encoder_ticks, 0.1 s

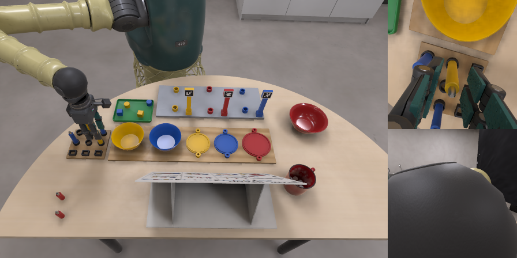R joints 151 78 35 123 -78 -89 -30, 554 -452 97, 0 0 -100, 93 -36 0, 34. Torso joints 416. Camera 1148 -331 827, -53 24 -81, 36 93 4
3768,2934,2441,3444,1158,1038,1710,34,416

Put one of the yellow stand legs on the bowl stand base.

3767,2932,2442,3443,1159,1040,1710,0,416
